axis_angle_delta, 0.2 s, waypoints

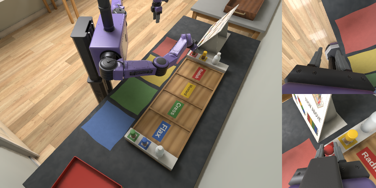R 649 176 896, 55 38 -74, 56 -83 -1, 31. L 340 431 991, 0 -1 -100, 39 -92 0, 44. Base. Camera 289 -862 1800, -5 56 -83, 100 4 -3

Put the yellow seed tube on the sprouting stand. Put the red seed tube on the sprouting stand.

right position: 0.0 0.0 -0.1; rotation: -0.81 0.59 0.02 0.1; gripper: 5.4
left position: 0.0 0.0 0.0
base: 0.0 0.0 0.0
